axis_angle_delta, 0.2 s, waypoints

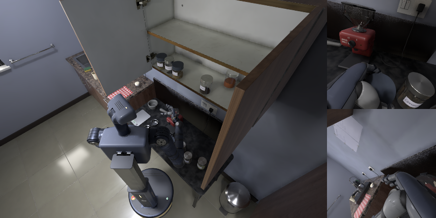R 503 -212 372, 42 91 -4, 91 -42 0, 96, tips 15 -12 123, 21 104 125, 4 106 126, -13 107 122, -27 101 104. L 319 -266 96, -24 -70 -67, -95 33 0, 75, tips 16 -3 125, 21 -92 125, 4 -94 125, -13 -94 121, -27 -90 109. Camera -476 -331 1513, 65 9 -75, 4 -100 -8

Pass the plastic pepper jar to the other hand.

right position: 0.0 0.0 0.0; thumb: 0.0 -0.1 0.0; index: 0.0 0.2 0.0; middle: 0.0 0.0 0.0; ring: 0.0 -0.1 0.0; little: -0.1 0.3 -0.2
left position: 0.0 0.0 0.0; gripper: 6.0; thumb: -0.1 -2.9 -0.3; index: -0.1 1.5 0.0; middle: 0.0 1.0 -0.1; ring: 0.0 0.5 0.1; little: 0.0 -0.1 0.0
